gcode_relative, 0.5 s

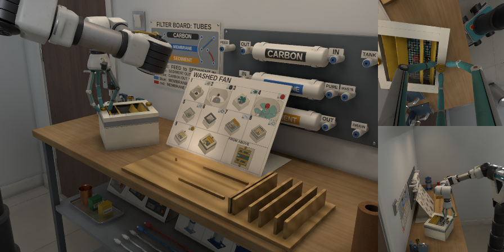R 475 -107 139, 0 0 -100, -34 94 0, 32, tips 0 -23 200, 19 11 200, -19 11 200. Base. Camera -600 -951 513, 86 39 -32, 41 -91 -1

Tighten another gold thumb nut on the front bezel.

G91 G1 X0.0 Y0.0 Z0.0 A0.0 B0.0 C-1.2 S3.5
M100 (thumb) 0.0 23.2 -9.8
M100 (index) -26.0 -15.7 -13.1
M100 (middle) 27.4 -15.8 -12.9
